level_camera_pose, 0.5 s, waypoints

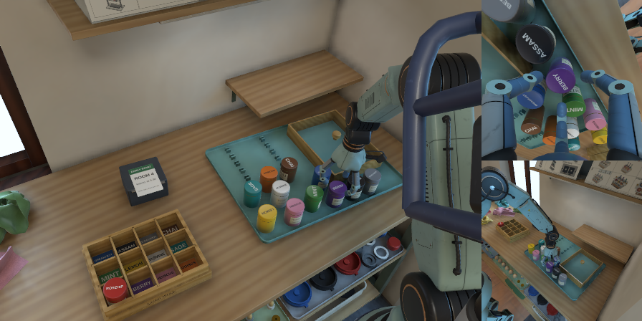R 346 874 800, -1 100 0, -59 -1 -81, 65, tips 0 -40 146, 35 20 147, -35 20 147. Base. Camera 974, 4 71 71, 100 -5 0
R586719450499600500441499419065t500500500i500500500m500500500 B500500500

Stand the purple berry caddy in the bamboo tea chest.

R586721450500600500441500419060t500504500i495497500m504498500
